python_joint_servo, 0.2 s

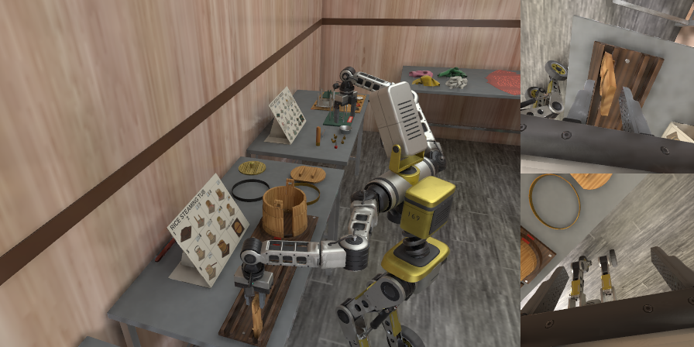R joints 135 23 -123 52 -51 106 -157, 516 -232 402, 0 0 -100, 0 -100 0, 110. L joints 78 125 -82 82 -83 89 -101, 101 686 156, 0 0 -100, 86 51 0, 34. Torso joints 390. Base. Camera -597 1200 1117, 68 -54 -50, -64 -77 -4
right.servo_j([2.349, 0.402, -2.146, 0.912, -0.888, 1.845, -2.746])
right.gripper.move(0.110)
left.servo_j([1.361, 2.177, -1.427, 1.435, -1.451, 1.561, -1.769])
left.gripper.move(0.034)
torso.move(0.390)
base.move(0.000, 0.000, 0.000)

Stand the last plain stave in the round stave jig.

left.servo_j([1.361, 2.178, -1.446, 1.446, -1.457, 1.540, -1.762])
left.gripper.move(0.000)
